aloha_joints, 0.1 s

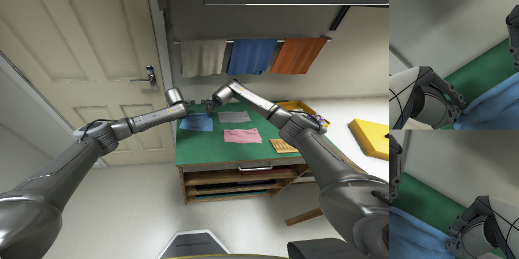R joints 60 38 -48 70 -136 62 -135, 791 -138 37, 5 10 -99, 100 -4 5, 0, tips 18 47 133, 26 59 136, 6 55 137, -11 52 131. L joints 65 26 -66 78 34 -65 72, 795 17 37, 5 -10 -99, -100 1 -5, 0, tips 19 -54 131, 32 -58 136, 6 -56 136, -11 -51 132. Torso joints 665. Base. Head -4 45. Camera 138 -6 565, 70 -4 -72, -6 -100 0
[1.126, 0.446, -1.152, 1.357, 0.586, -1.138, 1.251, 0.00, 0.019, -0.054, 0.131, 0.032, -0.058, 0.136, 0.006, -0.056, 0.136, -0.011, -0.051, 0.132, 1.051, 0.658, -0.832, 1.222, -2.370, 1.076, -2.361, 0.00, 0.018, 0.047, 0.133, 0.026, 0.059, 0.136, 0.006, 0.055, 0.137, -0.011, 0.052, 0.131, 0.665, 0.000, 0.000, 0.000, -0.064, 0.792]

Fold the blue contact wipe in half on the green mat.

[1.125, 0.445, -1.157, 1.329, 0.608, -1.088, 1.198, 0.00, 0.021, -0.077, 0.118, 0.022, -0.040, 0.128, 0.006, -0.046, 0.130, -0.011, -0.052, 0.132, 1.051, 0.648, -0.837, 1.219, -2.402, 1.094, -2.305, 0.00, 0.019, 0.060, 0.129, 0.023, 0.048, 0.132, 0.006, 0.049, 0.133, -0.011, 0.052, 0.131, 0.665, 0.000, 0.000, 0.000, -0.064, 0.792]
